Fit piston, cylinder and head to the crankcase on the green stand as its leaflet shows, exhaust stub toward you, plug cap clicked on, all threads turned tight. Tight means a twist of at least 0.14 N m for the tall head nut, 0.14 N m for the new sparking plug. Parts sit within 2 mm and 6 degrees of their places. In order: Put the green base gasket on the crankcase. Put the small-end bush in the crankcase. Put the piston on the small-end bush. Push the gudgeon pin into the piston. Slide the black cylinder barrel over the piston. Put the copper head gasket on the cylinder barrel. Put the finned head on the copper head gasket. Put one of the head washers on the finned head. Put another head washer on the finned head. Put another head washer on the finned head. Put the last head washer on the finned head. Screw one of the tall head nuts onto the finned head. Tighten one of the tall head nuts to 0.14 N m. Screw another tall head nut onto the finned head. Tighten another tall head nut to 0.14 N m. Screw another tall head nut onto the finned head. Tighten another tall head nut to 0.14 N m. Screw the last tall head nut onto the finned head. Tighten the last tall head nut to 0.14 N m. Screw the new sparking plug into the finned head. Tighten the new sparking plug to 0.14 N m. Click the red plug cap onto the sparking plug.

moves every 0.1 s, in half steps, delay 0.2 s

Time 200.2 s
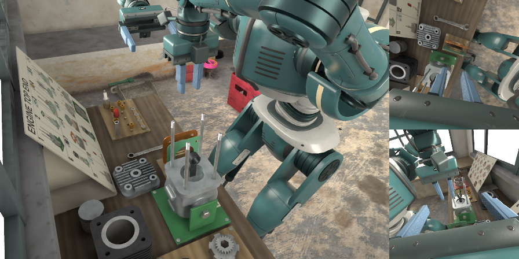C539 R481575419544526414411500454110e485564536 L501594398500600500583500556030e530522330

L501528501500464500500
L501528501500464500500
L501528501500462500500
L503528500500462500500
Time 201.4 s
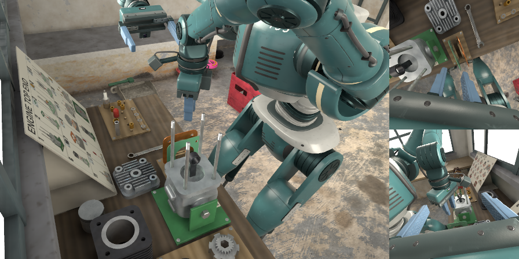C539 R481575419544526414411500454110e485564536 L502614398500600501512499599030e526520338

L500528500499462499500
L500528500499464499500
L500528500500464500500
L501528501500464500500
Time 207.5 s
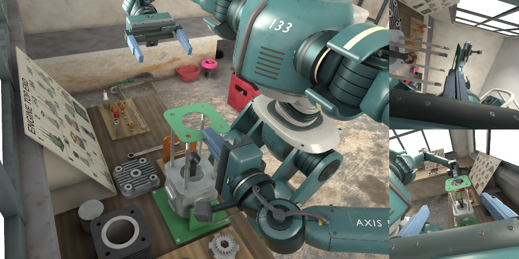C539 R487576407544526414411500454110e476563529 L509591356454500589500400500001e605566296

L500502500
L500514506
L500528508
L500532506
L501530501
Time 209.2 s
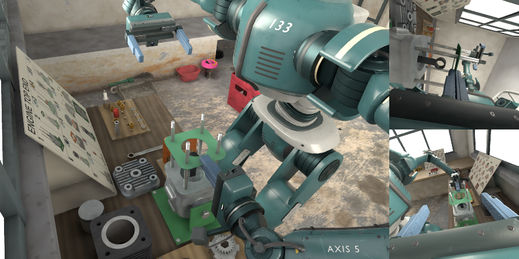C539 R487576408544526414411500454110e476563529 L510612357454500589500400501001e596570294

L499548499499500499500
L500534500490498493500
L500520500482498490500
L499508499484500493500
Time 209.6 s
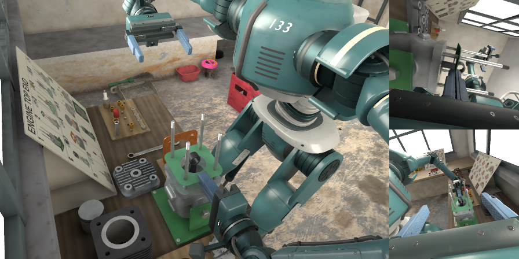C539 R487576408544526414411500454110e476563529 L510624357455501589500400501001e590574293

L499504499
hold
hold
R487518510510500504500 L499500499500498500510
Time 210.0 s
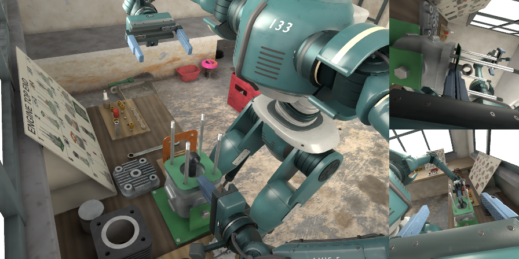C539 R487576408544526414411500454110e476563529 L510627357455511589495401510001e591573293

R473538521518500510460 L501500496500498500509
R462554530525500514460 L510500482500500500500
R459566535530500516460 L520500466
R455570537531500517460 L528492452
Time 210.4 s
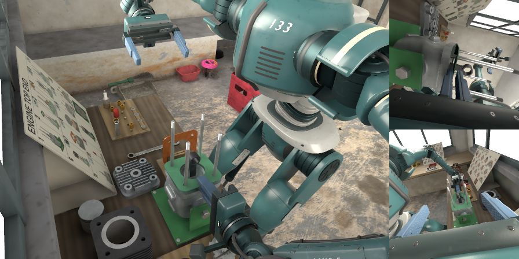C539 R484580410543533416411500454108e477563530 L510627357454511588495401510009e591573293

R453570538534500517460 L530482448
R455570537534500517460 L523472458493504510500
R453572538532498518461e492490489 L516466470487506521540
R455570539532498518500 L511464480484506527540
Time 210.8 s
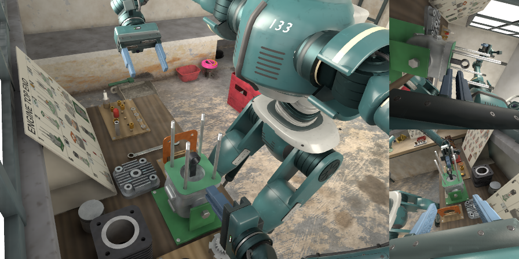C539 R475595418538557427411500454072e477563530 L515625347454511588495401510009e598571294

R456568538532500518500 L513460484480506531540
R455572537534500517500 L513460484479508532540
R453572538534500517500 L510460484480508531540
R456570538532500518500 L510460484480506531540
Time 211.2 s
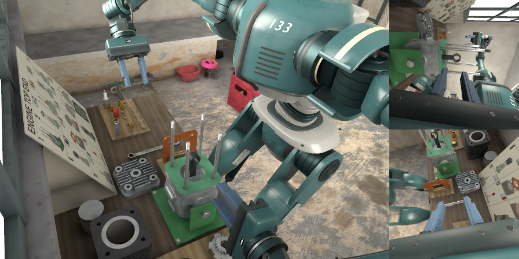C539 R465611427529578444411500454036e475562528 L518617342456513589515404522032e606568296

R457570537532500518500 L513460484480508531540
R456572535532500518500 L513460484480508531540
R455572537532500518500 L510460484480508531540
R457572537532500518500e475500466 L511462486480506531533
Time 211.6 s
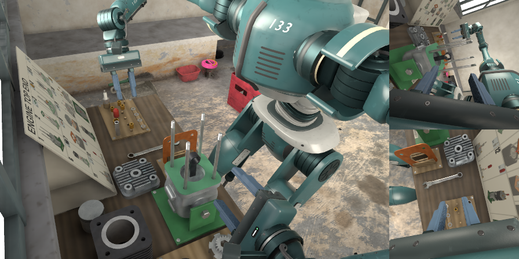C539 R455627435518592466411500454033e471562523 L521608338457516589539415534068e612567299

R462570535531500517500e473500462 L513462484482506532500
R469560525527500516500 L511460483482508532500
R479548518521500510500 L511460483480508531500
R490526510511500506500 L513462484480508531500
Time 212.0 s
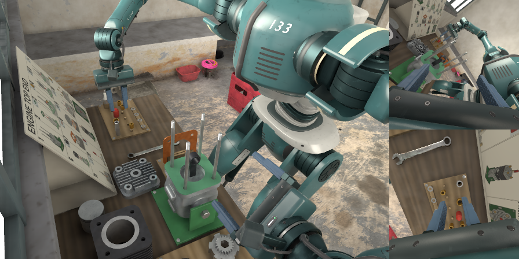C539 R445643443505599490411500454033e465563516 L523599335457519588560433543104e617567301

R497506503 L511460486480508531500
R500500500 L511460486480506531500
L511460486480506531500
L513460484480508531500
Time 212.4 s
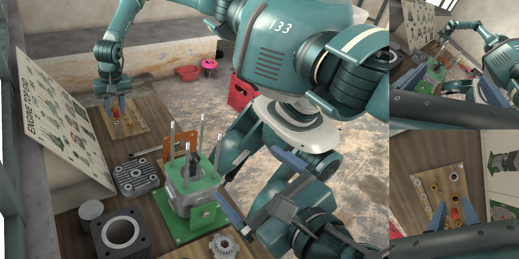C539 R442649446500600500411500454033e462564512 L525590331458522588577457548110e621567303

L513460484480508531500
L511462486482506530500
L510466487484506527500
L506480492490504516500
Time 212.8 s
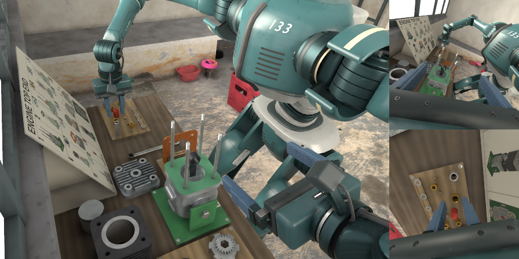C539 R442649446500600500411500454033e462564512 L528581328457525586587485548110e624567305

L501494496497502506500
hold
hold
R497518503500500500497
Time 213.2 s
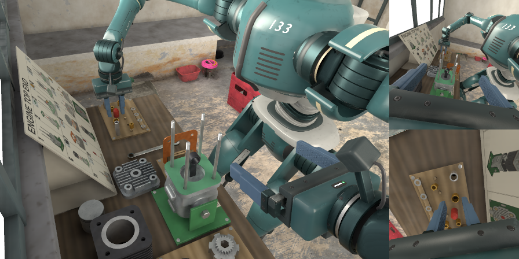C539 R442649446500600500411500454033e462564512 L530576326456526586589500546110e624568306

R494534506
R496538504
R497534503
R499520501
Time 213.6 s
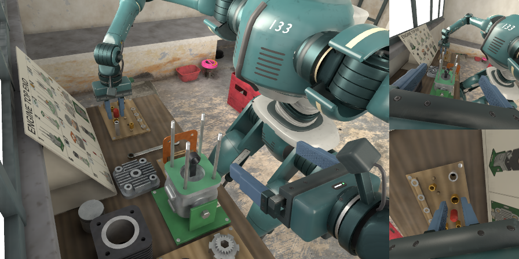C539 R441653447500600500411500454030e462565511 L529576326456526586589500546110e624568306

R500506500
hold
R500498500500500500482
hold
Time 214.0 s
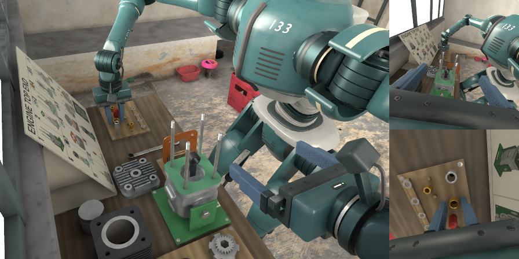C539 R441658447500600500411500454030e461567510 L529576326456526586589500546110e624568305

R500500500
hold
hold
hold
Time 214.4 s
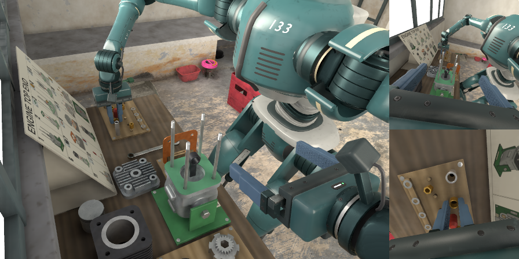C539 R441658447500600500411500454019e461567510 L529576326456526586589500546110e624568305

R501478499499500499500
R506456494494500497500
R516444482483500491500
R530444468473500484500
R538450456468500482500
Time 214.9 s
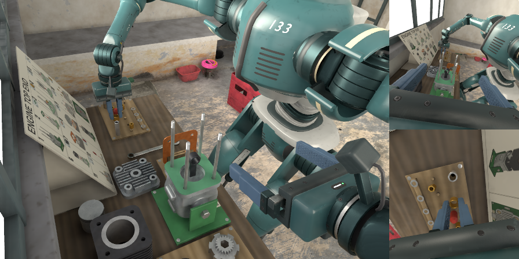C539 R442651446502600496411500454018e462566512 L529576326456526586589500546110e624568305

R543456452466500483500e517498523
R547462448466500483500e511498517 Le499506501
R548466446468500482500e508502511
R550468448468500482500
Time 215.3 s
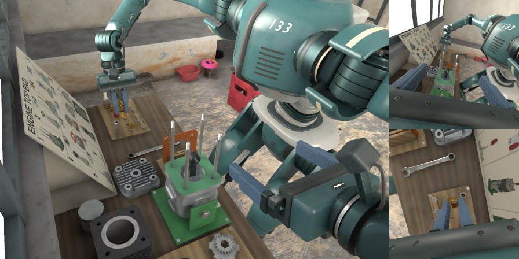C539 R451640436514595472411500454018e467565518 L529576326456526586589500546110e624567305

R550470448468500482500
R550472445466500480500
R551472444465500482500
R550474445466500483500
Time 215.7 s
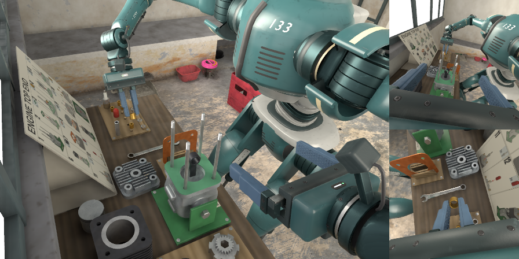C539 R462634424527582450411500454018e468566520 L529576326456526586589500546110e624568305

R550474445468500482500
R551474444468500482500
R551476444466502483500
R551478444466502483500
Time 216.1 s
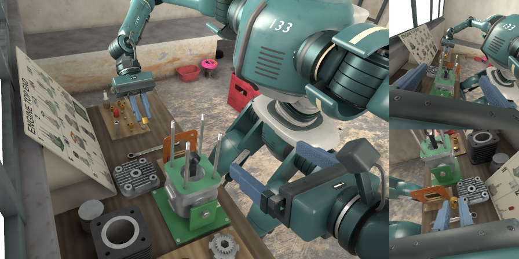C539 R473628411537562431412500453018e468570520 L529576326456526586589500546110e624568305

R551478444468500482500e492542477
R551480444468500482500e494552475
R551480444466500483500
R551480444466500483500
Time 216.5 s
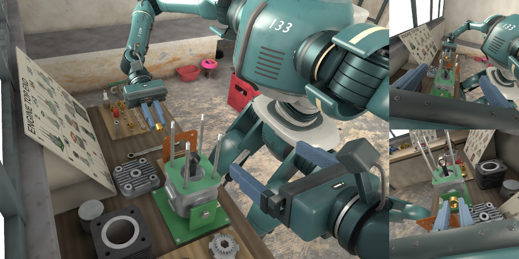C539 R484623398543537418411500454018e466578516 L529576326456526586589500546110e624568305

R550482442468500482500
R547486442470500484500
R541490445476500487500
R533494451486500491500
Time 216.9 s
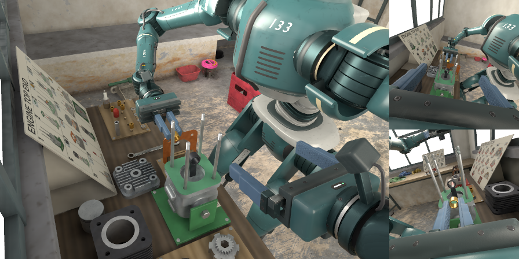C539 R495619385547510412412500453018e468595508 L529576326456526586589500546110e624568305

R524498459
R514500477
hold
R500500500
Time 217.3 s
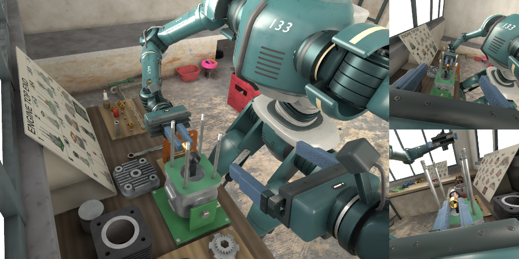C539 R501617375547499412412500453018e470608499 L529576326456526586589500546110e624568305

hold
R500500497
R504500487499502501500
R509500477
R511498477
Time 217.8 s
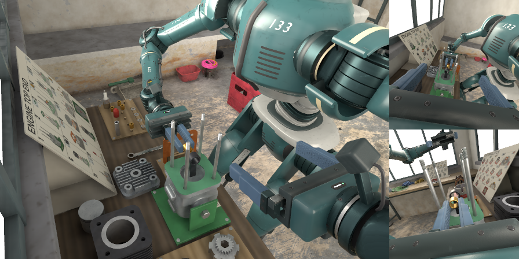C539 R502618374547500412412500453018e470608498 L529576326456526586589500546110e624568305

R509498483
R509500486
R507500484
R507500484
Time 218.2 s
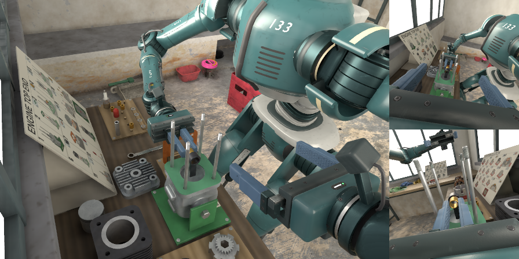C539 R503617370546499411411500454019e469609493 L529576326456526586589500546110e624568305

hold
hold
R501500499
R496500510
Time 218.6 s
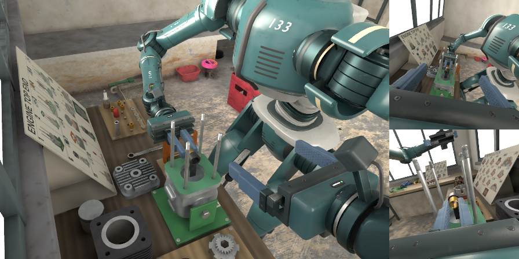C539 R503618370547499412412500453019e469609493 L529576326456526586589500546110e624568306

R494500511
hold
hold
hold
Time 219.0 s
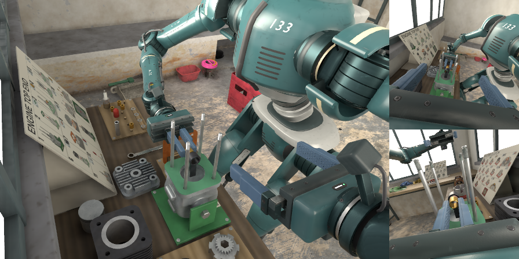C539 R503618371546500411411500454019e469609494 L530576326456526586589500546110e624568305

R503500494500506500500
R507500487503510500500
R509500486
R506498486500502500500
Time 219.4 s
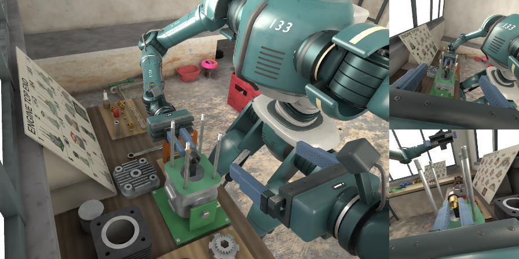C539 R503618371545500410410500455019e470610495 L529576326456526586589500546110e624568305

R507498484
hold
hold
hold
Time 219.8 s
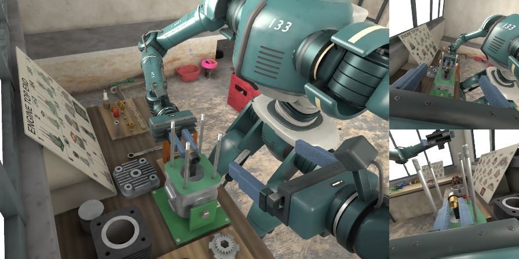C539 R504618370542500409409500458019e469610494 L529576326456526586589500546110e624568306

R500496500
R494496508
R496496510
R496496507
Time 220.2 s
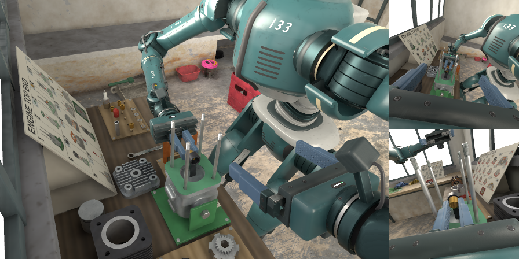C539 R504618369542501409409500458019e469610493 L529576326456526586589500546110e624568306

hold
hold
R501500499511498506500
R501498499521496510500
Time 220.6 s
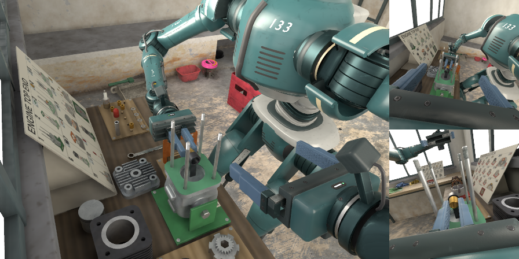C539 R503618370542500409409500458019e470610495 L529576326456526586589500546110e624568305

R500498497527496513500
R500500497525496511500
R500500497518498510500
R503500494513498507500
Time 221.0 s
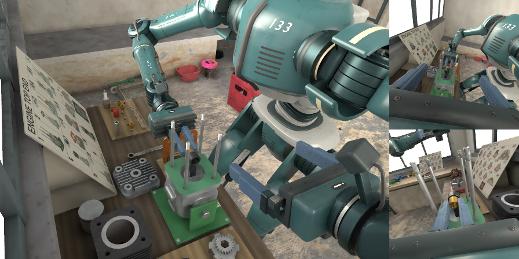C539 R503617370543515411410500456019e460596490 L529576326456526586589500546110e624568305

R504500490507498504500
R509500486
R507500484500500500500
hold
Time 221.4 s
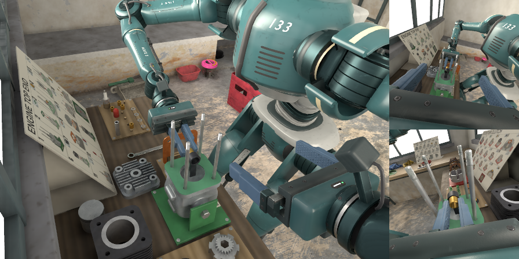C539 R503618370543527414411500455019e454581484 L529576326456526586589500546110e624568306

hold
R501500499
R494500508
R496500510
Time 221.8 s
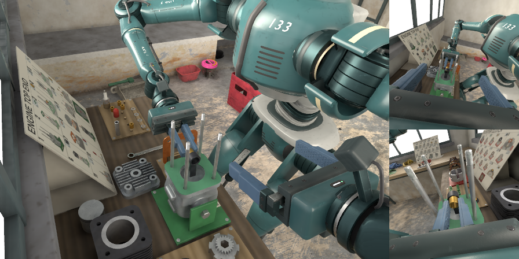C539 R503618370543527414411500455019e454581484 L529576326456526586589500546110e624568306

hold
R499500501
hold
R500500500
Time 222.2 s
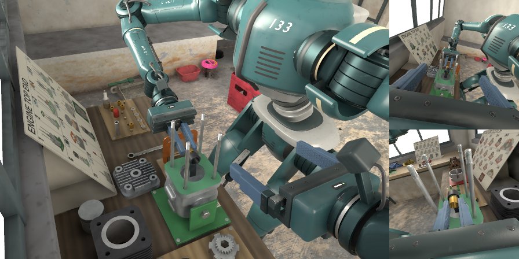C539 R503618371543527414411500455019e454581486 L529576326456526586589500546110e624568305

R503502494
R509502489499502499500
R509502486
R509500486
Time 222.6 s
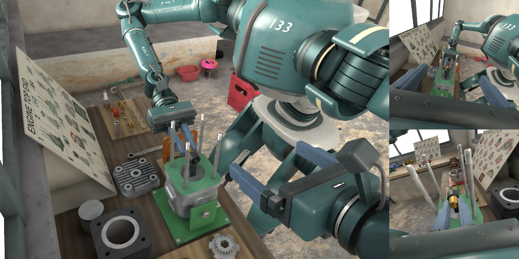C539 R503618370543527414411500455019e454582486 L529576326456526586589500546110e624568305

R509500486
hold
hold
R504500490501498501500
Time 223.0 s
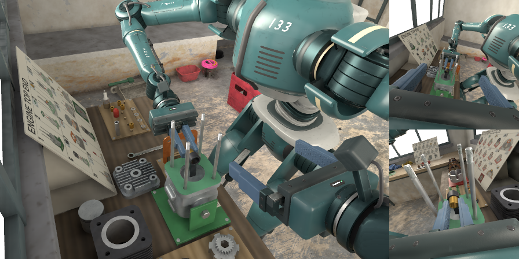C539 R504618370542526413410500456019e454582484 L529576326456526586589500546110e624568306

R501498496506496503500
R500500500506496503500
R497500503503496503500
R499500504503498503500
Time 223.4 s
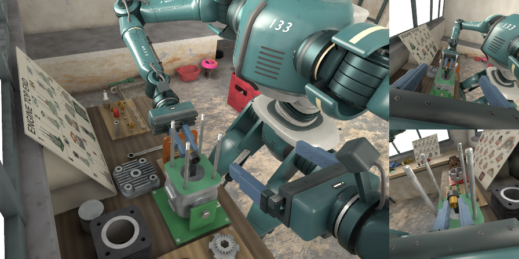C539 R504618370543529415411500455019e454580483 L529576326456526586589500546110e624568306

hold
hold
hold
R501498499504498501500
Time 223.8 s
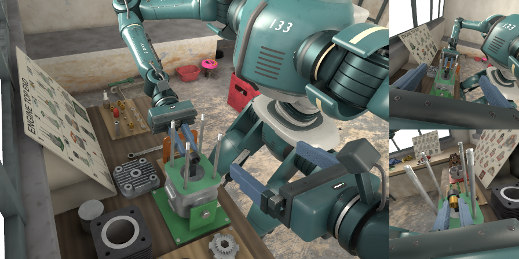C539 R503618370544531416411500454019e453577483 L529576326456526586589500546110e624568305

R500498497508496506500
R499500499
hold
R501500499
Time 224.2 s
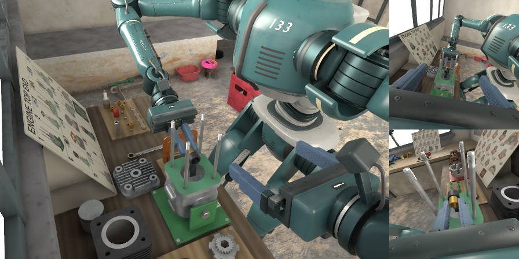C539 R503618370544535418412499452019e452572480 L529576326456526586589500546110e624568305

R503500494
R504500493
R504500490
hold
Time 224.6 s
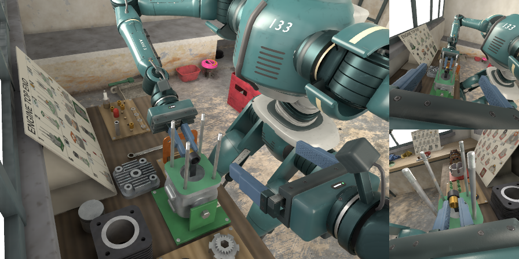C539 R503618370544536418412500452019e452571480 L529576326456526586589500546110e624568306

hold
R503500494496500499500
R501500496493500496500
R501500496494500497500
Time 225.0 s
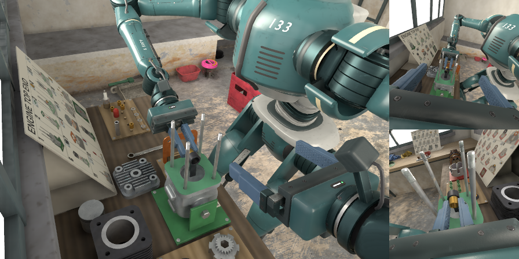C539 R503618370544535418412500452019e452571479 L529576326456526586589500546110e624568306

hold
R501502496
hold
hold
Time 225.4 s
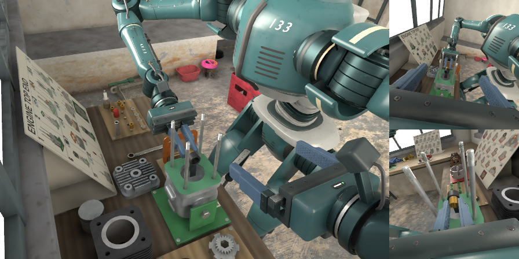C539 R504618369545532417412499452018e453576481 L529576326456526586589500546110e624568306

R500502500
hold
hold
R501502499
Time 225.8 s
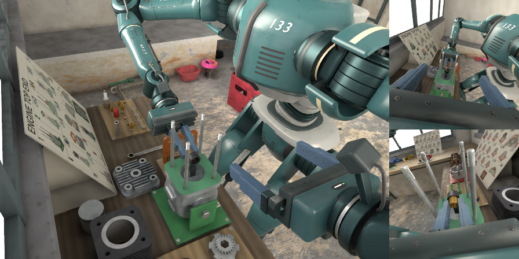C539 R504618369545532417412499452018e453576481 L530576326456526586589500546110e624568305

R500500497
R501500496
R501500496
hold
R501500499
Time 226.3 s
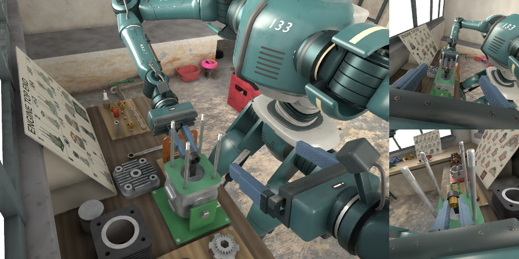C539 R504618369545532417412499452018e453576481 L529576326456526586589500546110e624568306

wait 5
R503500500
hold
hold
R500500500500500500508
hold
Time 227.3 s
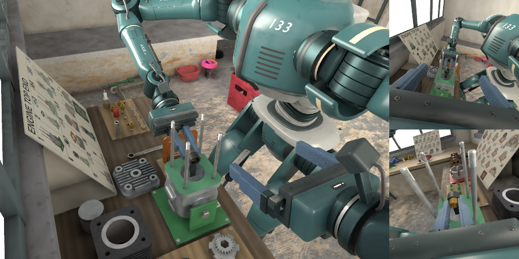C539 R504618368545532416412499453018e452576480 L529576326456526586589500546110e624568305

R501500499499500499500
R503500500489500494500
R503498500482502490500
R503498500477502489500
